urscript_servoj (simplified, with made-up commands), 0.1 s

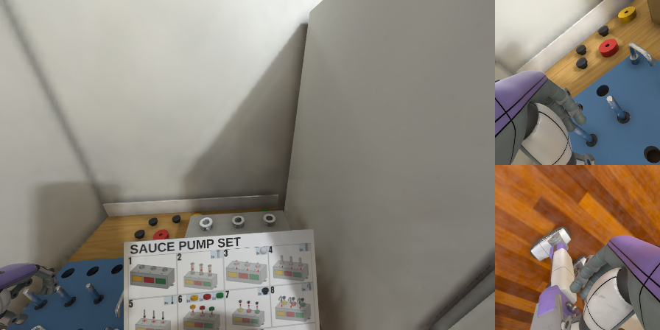R joints -11 30 -45 52 8 21 -152, -29 -214 491, 75 43 -50, -60 12 -79, 30, tips 15 25 124, 21 69 125, 4 69 126, -12 70 122. L joints 104 125 -105 120 75 -29 13, 269 522 911, 0 0 -100, -98 -21 0, 36, tips 15 -21 124, 24 -72 125, 7 -72 125, -10 -40 66. Torso joints 439. Base. Camera 173 18 1353, 88 17 -45, 20 -98 0
right: servoj([-0.1937, 0.5151, -0.7909, 0.9070, 0.1318, 0.3708, -2.6486])
right: rq_move(177)
right: set_thumb([0.015, 0.025, 0.124])
right: set_index([0.021, 0.069, 0.125])
right: set_middle([0.004, 0.069, 0.126])
right: set_ring([-0.012, 0.070, 0.122])
left: servoj([1.8079, 2.1890, -1.8301, 2.0893, 1.3167, -0.5065, 0.2215])
left: rq_move(160)
left: set_thumb([0.015, -0.021, 0.124])
left: set_index([0.024, -0.072, 0.125])
left: set_middle([0.007, -0.072, 0.125])
left: set_ring([-0.010, -0.040, 0.066])
set_torso([0.439])
set_base([0.000, 0.000, 0.0000])

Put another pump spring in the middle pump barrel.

right: servoj([-0.1916, 0.5135, -0.7929, 0.9027, 0.1313, 0.3725, -2.6471])
right: rq_move(176)
left: servoj([1.8598, 2.1992, -1.9969, 2.0484, 1.1647, -0.4158, 0.3177])
left: set_middle([0.006, -0.071, 0.125])
set_base([0.000, 0.000, 0.0001])
